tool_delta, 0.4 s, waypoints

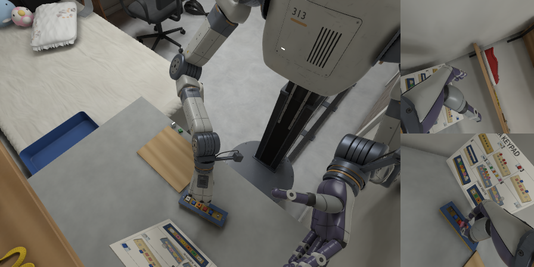R -2 780 222, 0 100 0, -14 0 -99, 3, tips 16 34 124, 16 59 126, 7 45 62, -10 43 56, -22 42 51. L 127 385 55, -97 -14 -18, -14 -26 95, 96, tips 15 12 123, 21 -106 124, 4 -106 125, -13 -107 122, -28 -104 102. Base. Camera 1642, -3 85 53, 100 3 0

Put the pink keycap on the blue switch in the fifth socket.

R516528508500500534497t501513496i502486495r500500500l500500500 L500500500 B500500500
